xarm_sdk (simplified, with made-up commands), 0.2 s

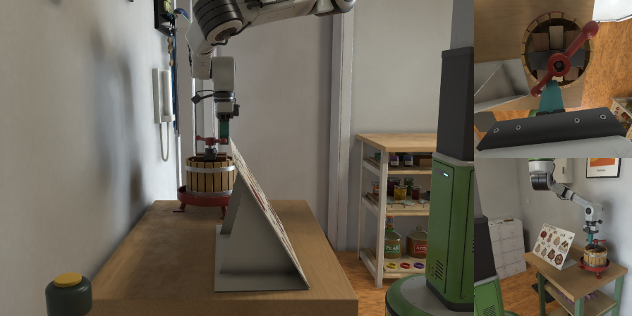R 636 -114 236, 0 -1 -100, 13 -99 1, 0. Base. Camera 573 1255 410, 2 -99 -17, -100 -1 -1
arm.set_servo_cartesian([635.5, -114.1, 235.7, 179.5, -0.2, 7.6])
arm.set_gripper_position(0)
base.move(0.0, 0.0, 0.0)

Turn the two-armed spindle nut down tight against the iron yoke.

arm.set_servo_cartesian([670.3, -82.4, 235.5, 179.6, 0.1, 7.8])
arm.set_gripper_position(2)
base.move(-0.1, 0.0, 0.0)
